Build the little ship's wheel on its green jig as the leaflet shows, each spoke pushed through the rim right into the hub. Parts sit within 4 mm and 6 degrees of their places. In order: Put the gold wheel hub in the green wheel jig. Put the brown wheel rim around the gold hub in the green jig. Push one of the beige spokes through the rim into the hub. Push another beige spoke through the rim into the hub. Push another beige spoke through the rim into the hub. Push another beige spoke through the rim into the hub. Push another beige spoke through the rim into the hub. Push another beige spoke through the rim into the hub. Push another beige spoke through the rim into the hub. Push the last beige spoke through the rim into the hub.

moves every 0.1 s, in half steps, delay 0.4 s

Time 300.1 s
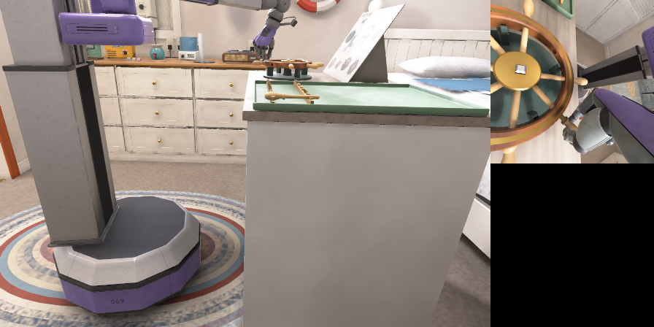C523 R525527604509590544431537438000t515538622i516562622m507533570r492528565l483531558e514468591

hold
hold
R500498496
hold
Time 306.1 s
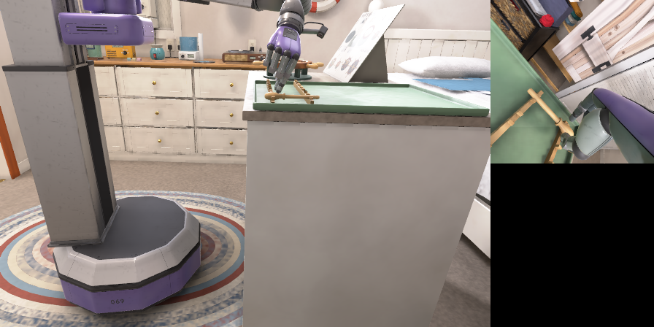C523 R521532435472596501496500400009t515528622i515567623m506536587r491532579l482532570e510478474

R500498500
hold
hold
Rt500503500
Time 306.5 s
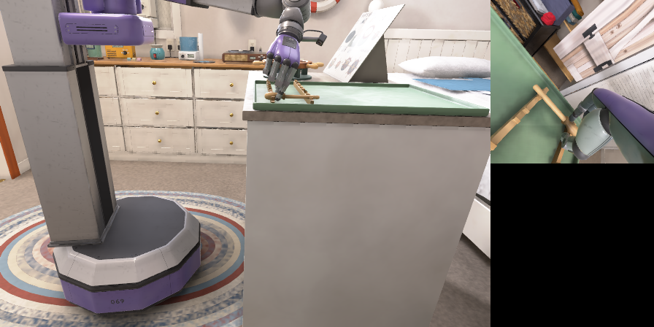C523 R521534435472596501496500400009t515528622i515567623m506536587r491532579l482532570e510480474

Rt500504500i500499500
Rt500504500
Rt500504500i500498500
Rt500504500
Ri500498500
Rt500503500i500497499
Rt500503500i501496499
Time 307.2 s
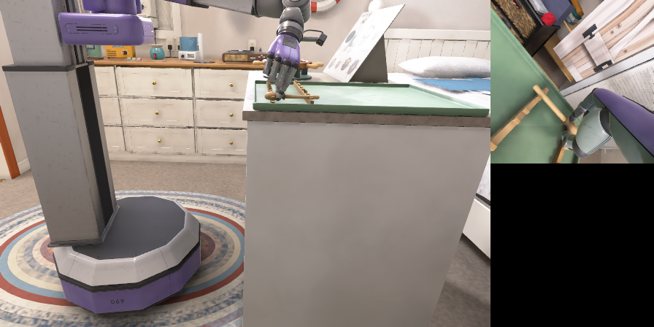C523 R521534435472596501496500400004t515532622i515566623m506536587r491532579l482532570e510480474

Rt500503500i500498500
Rt500503498m500500499
Rt501507497i501494499m500498496r500499496l501500497
Rt502511495i502489497l501499496
